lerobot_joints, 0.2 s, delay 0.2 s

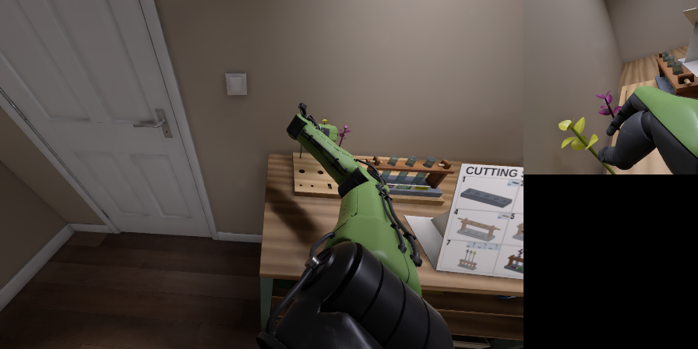R joints 19 67 72 -94 142, 385 -786 161, 36 -71 -61, -88 -48 4, 11, tips 15 28 125, 15 65 127, 6 44 74, -10 40 66. Torso joints 648. Base. Head -49 40. Camera 106 -64 553, 51 -57 -64, -75 -66 0
{"j1.pos": 19.3, "j2.pos": 67.5, "j3.pos": 72.0, "j4.pos": -94.2, "j5.pos": 142.5, "grip.pos": 12, "thumb_x.pos": 14.8, "thumb_y.pos": 28.0, "thumb_z.pos": 124.7, "index_x.pos": 15.2, "index_y.pos": 65.0, "index_z.pos": 126.6, "middle_x.pos": 6.2, "middle_y.pos": 43.6, "middle_z.pos": 74.3, "ring_x.pos": -9.9, "ring_y.pos": 40.4, "ring_z.pos": 65.6, "t1.pos": 648.4, "forward.pos": 0.0, "left.pos": 0.0, "turn_left.pos": 0.0, "pan.pos": -48.6, "tilt.pos": 40.1}

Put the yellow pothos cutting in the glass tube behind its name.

{"j1.pos": 23.1, "j2.pos": 66.3, "j3.pos": 68.9, "j4.pos": -93.5, "j5.pos": 136.1, "grip.pos": 15, "thumb_x.pos": 14.8, "thumb_y.pos": 26.5, "thumb_z.pos": 124.7, "index_x.pos": 14.7, "index_y.pos": 67.2, "index_z.pos": 125.7, "middle_x.pos": 6.2, "middle_y.pos": 43.5, "middle_z.pos": 73.8, "ring_x.pos": -9.9, "ring_y.pos": 40.5, "ring_z.pos": 65.5, "t1.pos": 648.4, "forward.pos": 0.0, "left.pos": 0.0, "turn_left.pos": 0.0, "pan.pos": -48.6, "tilt.pos": 40.1}
